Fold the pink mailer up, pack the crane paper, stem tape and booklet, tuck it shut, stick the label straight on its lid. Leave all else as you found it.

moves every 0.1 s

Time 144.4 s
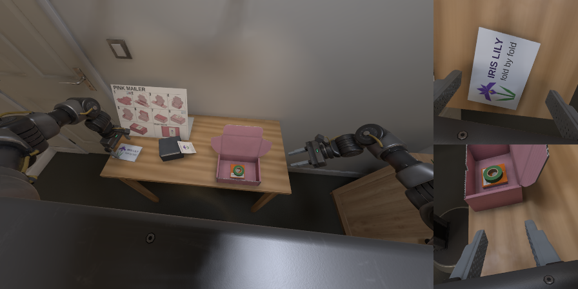C556 R589658336425566505507501600050e641593275 L372676363496600501482500402110e373577309 E506557

hold
hold
L501500500
hold
hold
hold
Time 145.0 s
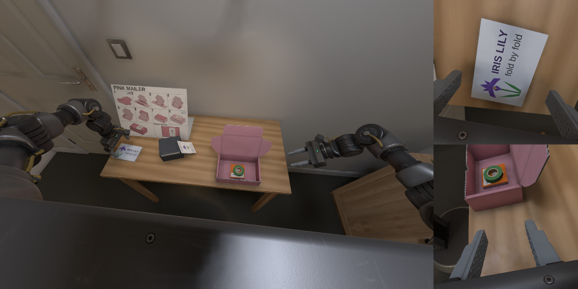C556 R589658337425566505507501600050e640593275 L371677364494600501480500402110e374578310 E506557

hold
L501500501
hold
hold
hold
L499512500
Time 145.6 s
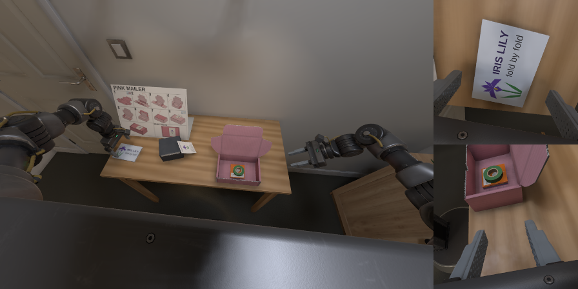C556 R589658337425566505507501600050e640593275 L371677364494600501480500402110e374578311 E506557

L499525501
L500533500
L500531501
L500525500
L500517500500501501460
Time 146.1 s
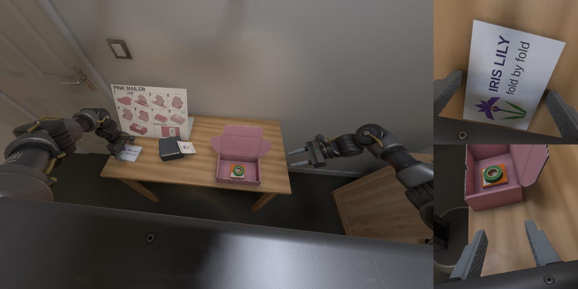C556 R589658336425566505507501600050e640593275 L371691365494600501480500402110e383586314 E506557

L500508500500500501460
L500503500500500500460
L500500500500500500460
L500498500500500500490
L500484500500500500490
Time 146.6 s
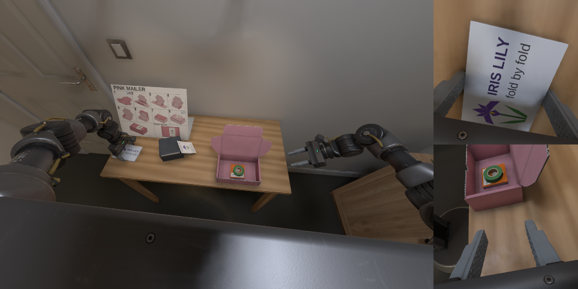C556 R589658337425566505507501600050e640593275 L371692365493600501480499402099e385588315 E506557

L502467499500500500490
L513452492
L529447484
L544452476
L553461472
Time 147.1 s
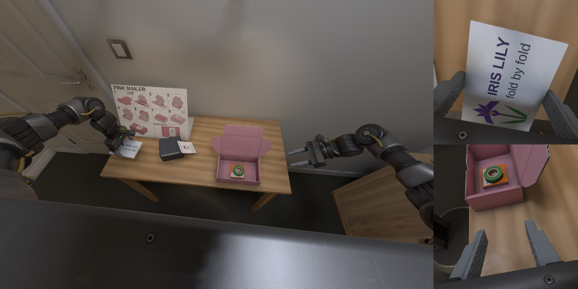C556 R589658337425566505507501600050e641593275 L383670359493600502480500402099e370576307 E506557

L560472471e493486498
L565480472499499499500e503482511
L568486472e513479523
L570490472e523481531
L570492474499499500500e531482536
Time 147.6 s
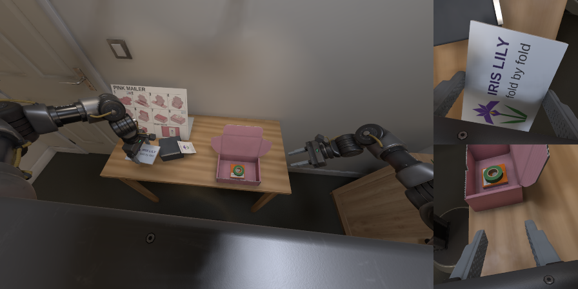C556 R589658337425566505507501600050e640593275 L414662346493600502481501402099e372568312 E506557

L571494476e540487539
L571496479499499500500e549488541
L572497482499499500500e559488542
L572498487e564493538
L573501491500499500500e571495534
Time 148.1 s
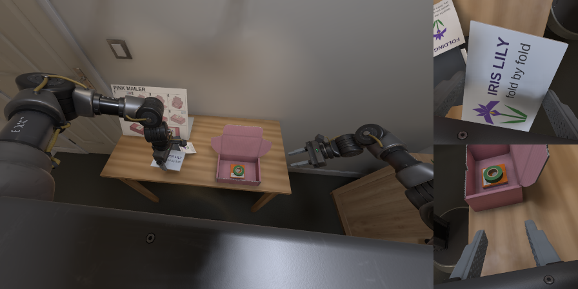C556 R589658337425566505507501600050e640593275 L448660337493600501482500402099e396563331 E506557

L573505494500498500500e575498528
L573509497500498500500e574505520
L573511498500498499500e572511512
L573512498500498499500
L573510498
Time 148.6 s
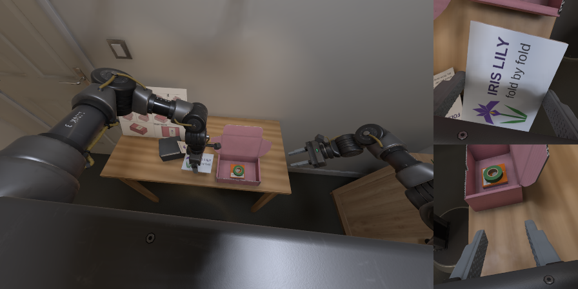C556 R589658337425566505507501600050e640593275 L483665336493600501486500401099e432566340 E506557

L573508498500498500500
L573507498500498500500
L572506497500498500500
L572506497501498499500
L570505497501498499500e569504475
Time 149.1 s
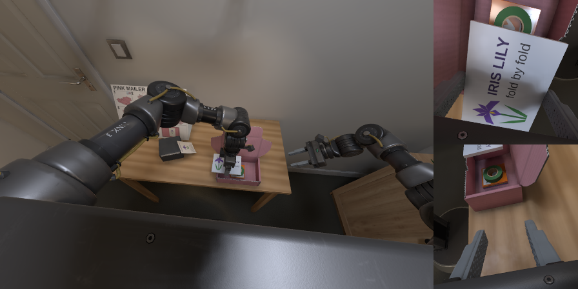C556 R589658337425566505507501600050e640593275 L518669335493600500489499401099e466572335 E506557

L559504497501498499500e560500475
L544502498501498500500e546502476
L524500500e525502485
L508500500e509501494
hold
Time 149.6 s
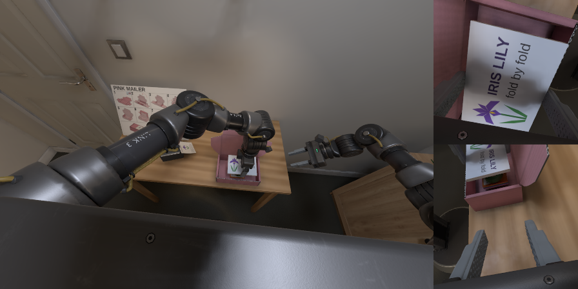C556 R588659337425565505507500600050e640593275 L533670335493600501492500400099e485573326 E506557

hold
hold
hold
L500513500
L500525500
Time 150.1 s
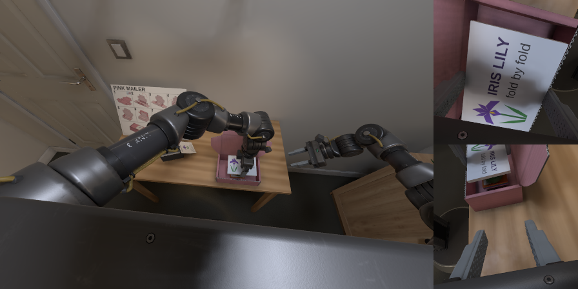C556 R589658337425566505507501600050e640593275 L533672335493600501492500400099e485573326 E506557

L499533500
L500530501
L500523500
L500515499500501500510
L500507500500501500505
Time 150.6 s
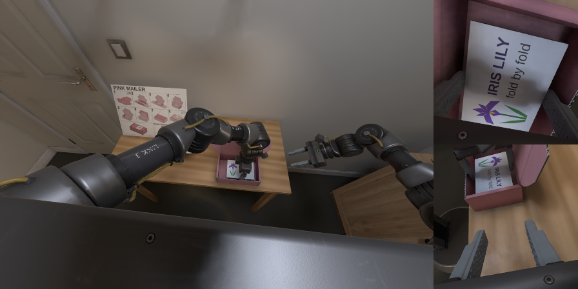C556 R589658337425566505507501600050e640593275 L533684334493600500491500400099e489582320 E506557

L500502500
hold
L500497500
L500482500
L497465500500500499490
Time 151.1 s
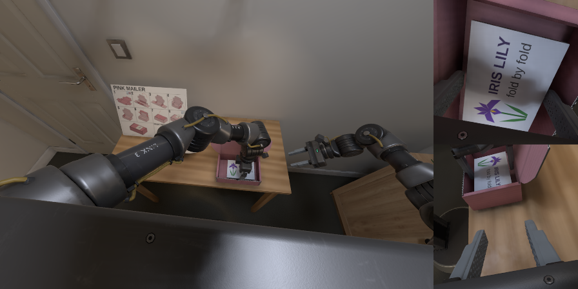C556 R589658337425566505507501600050e640593275 L533680335493600501491500400097e488581320 E506557

L482453503500500498490
L463454505500500495460
L447462509499500489460
L438471511497500481460
L436481513496500475460
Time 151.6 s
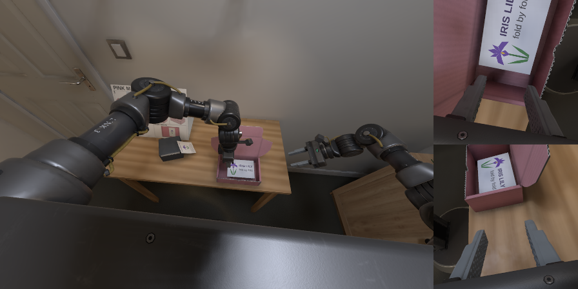C556 R588658337425565505507501600050e640593275 L513662338511599499490501400043e456571338 E506557

L435485514496499471460
L438490513496499469464e365512479
L439492513496500467500e375514462
L440495514497500466500e392515451
L443497514497500467500
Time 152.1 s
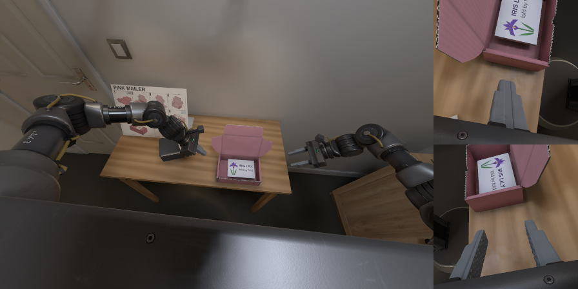C556 R589658337425566505507501600050e641593275 L485658344558581494491500400000e396576328 E506557

L451499513498500472500
L464499510499500479500
L480499505499500488500
hold
hold
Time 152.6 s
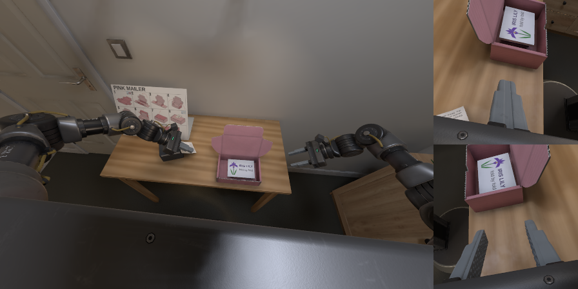C556 R589658337425566505507501600050e640593275 L472657347576564493491500400000e379579315 E506557

hold
hold
hold
hold
L499500500
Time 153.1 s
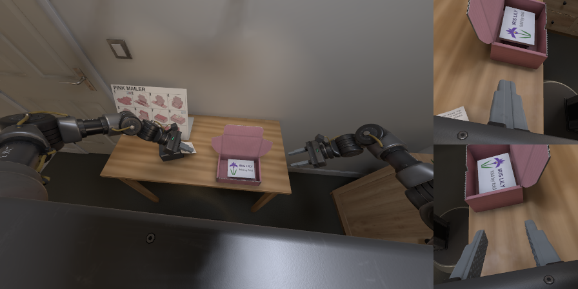C556 R589658337425566505507501600050e640593275 L472657347576564493491500400000e379580315 E506557

hold
hold
hold
R494498513494500502500e489493525
R489496525487501504500e476485550
R486494531485501504500e468480559
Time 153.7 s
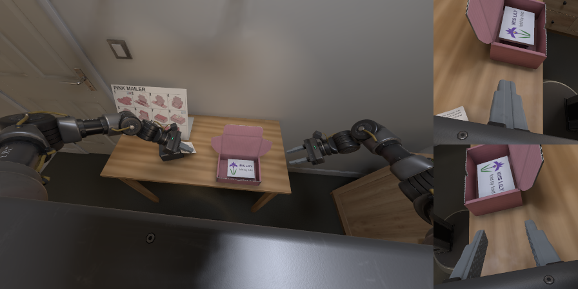C556 R586658341423564501507508599050e636590284 L472657348576564493491500400000e379580315 E506557

R486496527487501502500e468481551
R485497522490501502500e467484546
R485497519490501502500e460483547
R484496519490501502480e453483546
R469497518493500501500e468491528
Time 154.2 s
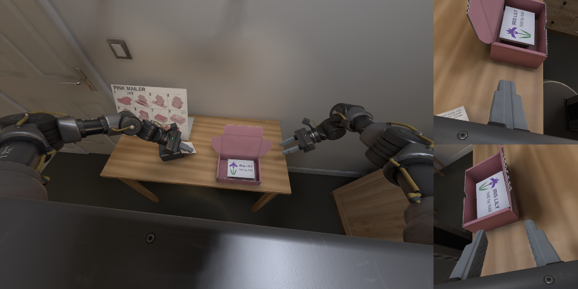C556 R580656351420559491508526596050e618582307 L472657348576564493491500400000e379580315 E506557

R449499515496500500500e488502507
R436502508e500512494
R435503505e495516495
R444504503e490517498
R457504503500501500470
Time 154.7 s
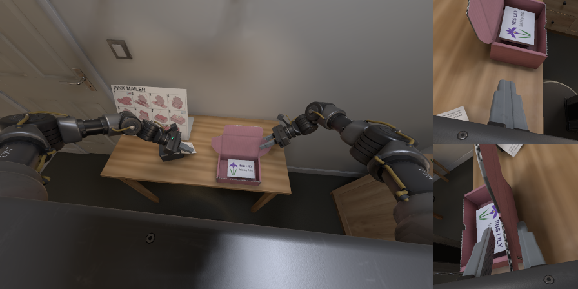C556 R552657356420559487508531595030e612586309 L472658348576564493491500400000e379580315 E506557

R475503502
hold
hold
hold
hold
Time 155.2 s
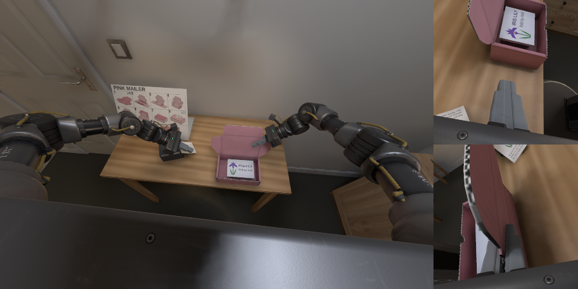C556 R546657357420559488509531595002e611588309 L472658348576564493491500400000e379580315 E506557

hold
hold
R499500495505499500500 L504499510
R499499491511499499500 L508497522
R499498488517500499500 L516495534500500498500
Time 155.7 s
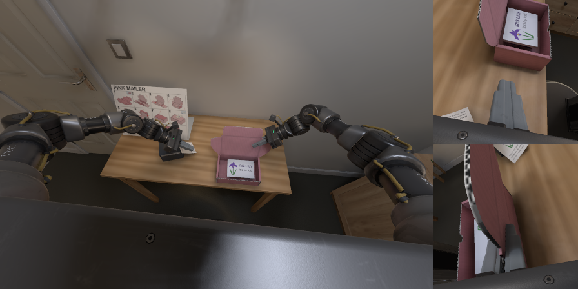C556 R546657355420560491508525597002e615590305 L473657351576564493491500400000e382580317 E506557

R500498487518500499500 L523495538500500497500
R500499488517500499500 L533496534500500495500
R500499490514500499500 L539498524500499493500
R500500494508500500500 L544501505499499488500
L542502490499499484511
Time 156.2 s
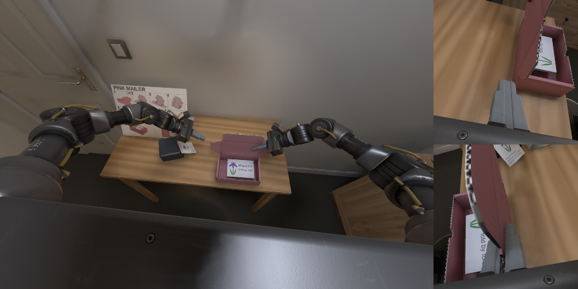C556 R546656350422562507509501600002e626595292 L488656364583556493491500400000e396584324 E506557

L529503481499500485500e506524490
L513501481499500489531
L503500485
L502500488500500498528
R500500501 L505500489
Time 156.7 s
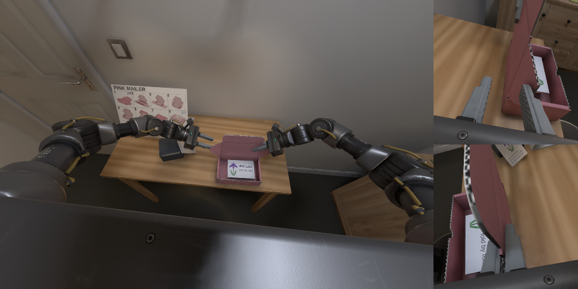C556 R546656350421562505507501600002e626594292 L497656357590542492491500400045e397592320 E506557

R501500502501502500500 L510500487500500500507
L519500485
L527500485500500500490
L533500487
L535500492500500499475
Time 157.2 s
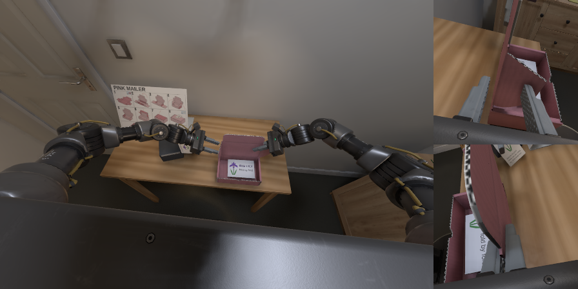C556 R546656350422562507508500600002e627595292 L506657351590543492491500400042e399595320 E506557

L531499497
R498500500 L526500502500500500491
L519500503
L512500504
L505500504
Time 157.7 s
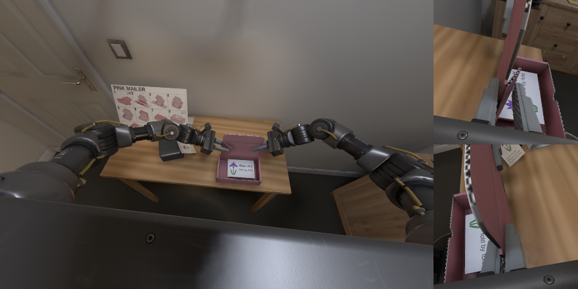C556 R546656350422562507509500600002e626595292 L516657351590542492491500400019e407597322 E506557

hold
hold
L499500500500499500481
hold
L500500500
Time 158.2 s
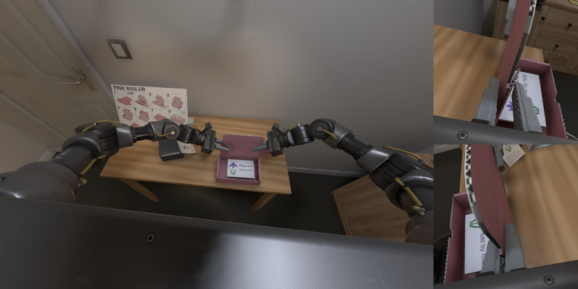C556 R546656350422562507509500600002e627595292 L516657351590542492492500400019e408597322 E506557

L500500501500500500500
hold
hold
hold
hold
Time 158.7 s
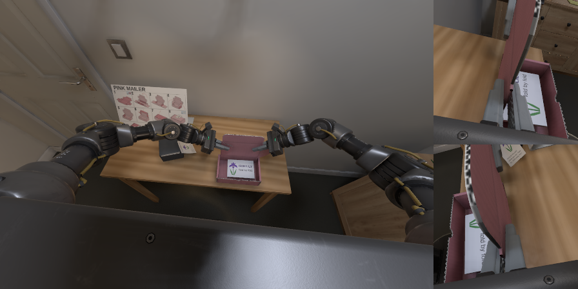C556 R546656350422562506508500600002e626595292 L517657352590542492491500400007e408597322 E506557

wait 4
L501500500
hold
hold
R500500500500501501520
R502500500 L500500501
R514500499501500504500
R530500498501500507500
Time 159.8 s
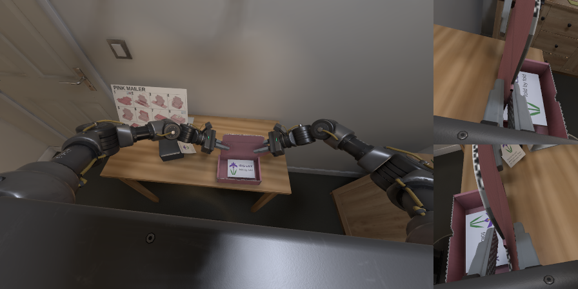C556 R549656350420559507508500600022e627595291 L517657352590542492491500400007e408597322 E506557

R549500497501500509500
R558500498501500509500
R557500508501500507500
R543500518500499504478
R512499514500499502500
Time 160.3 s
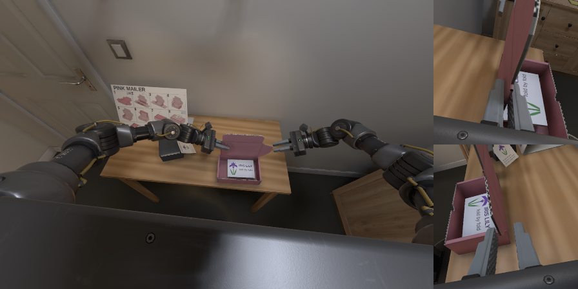C556 R572656354414550507508500600022e631590291 L516657352590542492492500400007e408597323 E506557

R484500500 L499500500
R471501479
R473499468 L500500498501501500500
R466500471 L505500498500505500500
R465500480 L503500501501507500500
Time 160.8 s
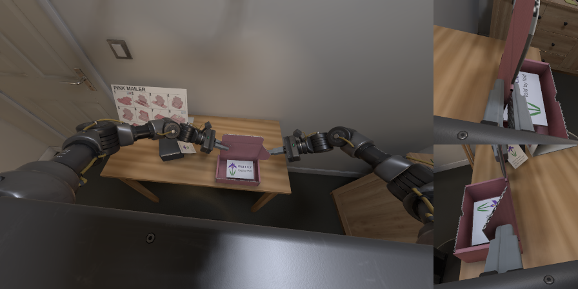C556 R561656344414550507508500600000e634594284 L516657352590542488487500401007e408597324 E506557

R470502487 L502500497508506500500
R483505487 L501501489516504499500
R494508484 L499503482524502498500e481504490
R496511481 L499505478528501498500e480507487
R497514482 L500507478530500498500
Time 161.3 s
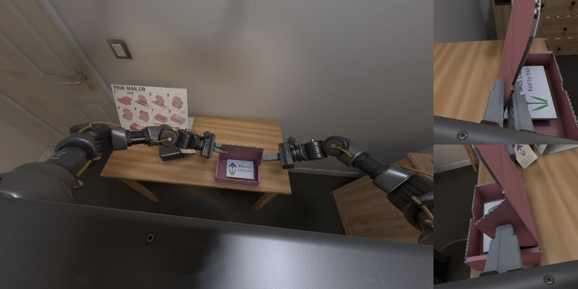C556 R555659337413550507508500600000e635598278 L515658346590543499484532407007e404597321 E506557

R497516484 L500510479530500498500
R497518486 L501512481530501498500
R497519487 L500513482530501498500
R497517490 L501513485525501499500
R498514493 L501511488520501499500
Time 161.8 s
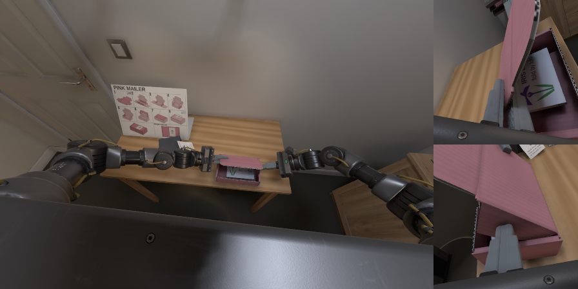C556 R555667330413550507508500600000e635602273 L515663338592535518486571431007e399605311 E506557

R498509497 L502507493512500500500
hold
L502502499
hold
hold
R510496495500505499500e512494487
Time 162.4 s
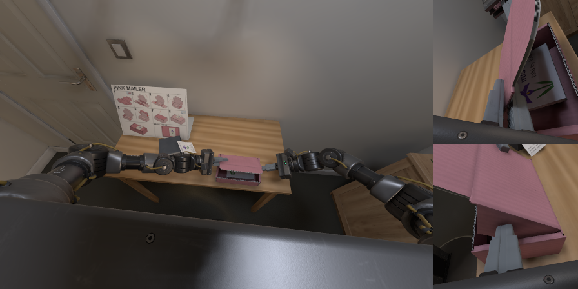C556 R555669330414550507508500600000e634603273 L515664337592534520486576437007e399608309 E506557

R520489490499510498500
R519471488499517497500
R506454491500521498500
R490447493501524500500
R476450494501526502500
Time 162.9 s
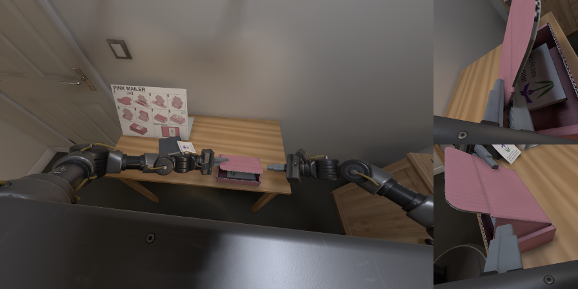C556 R559654326420553529534499594000e646596256 L515664337592534520486576437007e398608309 E506557

R459461495502525504500
R449473495503523505500
R441486496503519505500
R439496496503517504500e453557492 L499501500500501500500
R437504496503513503500
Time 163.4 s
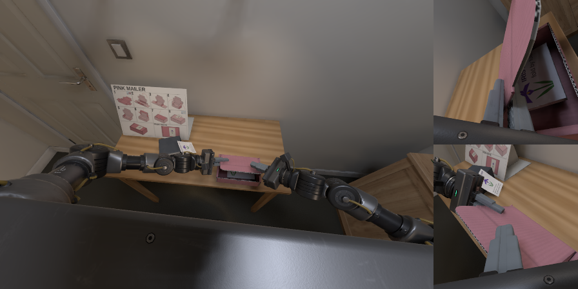C556 R535642323433546558565500576000e636611248 L515664337592534520486576437007e399608309 E506557

R441510495502511502500
R459518489502510502500
R479525482502511502500
R495533483503512502500
R499538489503513502500
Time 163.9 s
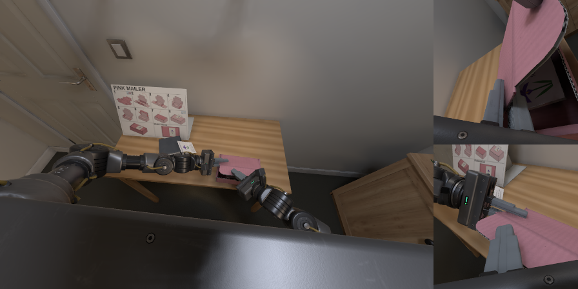C556 R519651318443541571578500562000e611631231 L515665336592534519484577438007e399608309 E506557

R501540502503514501500
R502538513503514501500
R503529518502511500500
R502521516500507500500 L501498501500499499500
R502518510 L501501498506499499500
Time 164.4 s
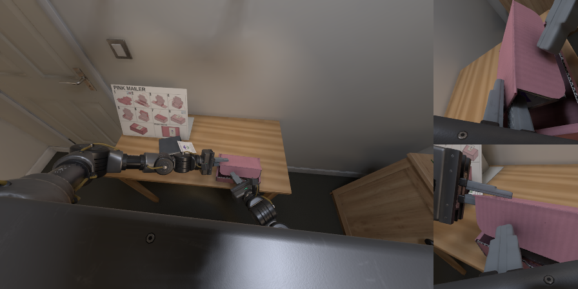C556 R520664322457537583589500546000e597637222 L515665337592534520485577438007e399608309 E506557

R501519502 L500505494512500498500
R500520497 L500508492515500497500e503512489
R500519497 L500508491515501497500
R500515498 L500508492513501498500
R500511498 L500507494511502498500
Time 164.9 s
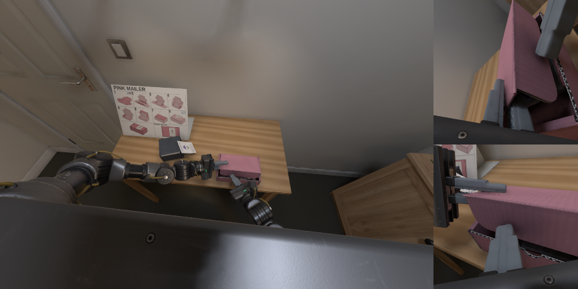C556 R520672322458537583589500545000e595637222 L515668335592526528488589456007e401613304 E506557

R499507498 L500507494510502498500
R499503497 L500507495509501499500
R499499496 L500507495508501499500
R499497495 L500508495507501500500
hold
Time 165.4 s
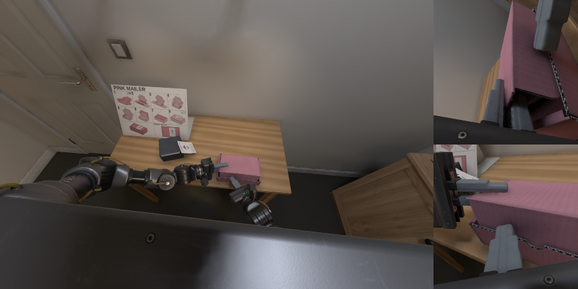C556 R519673319458538583589500545000e595637220 L515670334593520530490595469007e402617301 E506557

hold
hold
R507494489500500500540
R516487479499502501540
R531480479496509507540e520488474 L499501499
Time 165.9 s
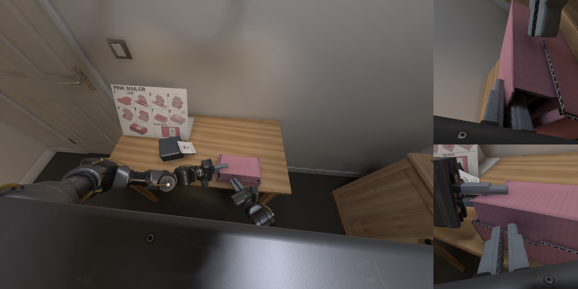C556 R522671315459538583590501544015e597635216 L515671333593520531490595471007e403617300 E506557

R541477489494517513540e514489475
R543479498492523518540
R539484503491525519531
R533490508490525519500
R528497514491524518500
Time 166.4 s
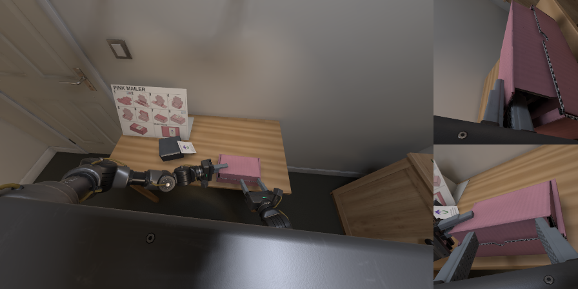C556 R540662314478541588595530510075e599632206 L515671333593520531490595471007e402617301 E506557

R521508523493519514500
R515517530496512509500
R508519526498505504500
R502517515 L500501500501500500510
R499510504 L500500500
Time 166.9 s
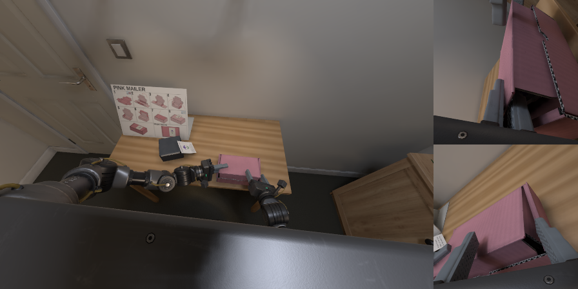C556 R547669324488545589590543490075e594635212 L515671333593520531489595471012e402617300 E506557

L500498501
hold
L499498501
L493499501
L486500502
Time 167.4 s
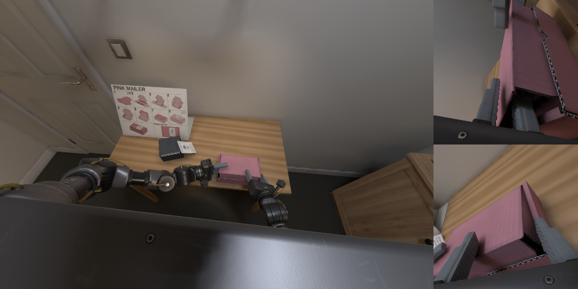C556 R546669325488545589590543490074e593636212 L514671333593520531489595472017e402617301 E506557

L478500503
L473500503
R500502500 L470499504
L471499503498499500513
L477497501490493498500
